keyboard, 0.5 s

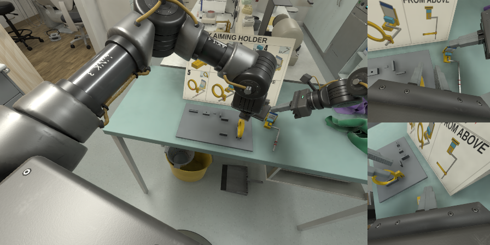R 368 478 474, -61 70 37, 51 0 86, 0. L 252 452 433, 38 78 50, 80 0 -60, 28. Camera 547, 0 76 64, 100 0 0

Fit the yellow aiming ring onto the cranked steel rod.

L> a20 f7 s2 k1 q18
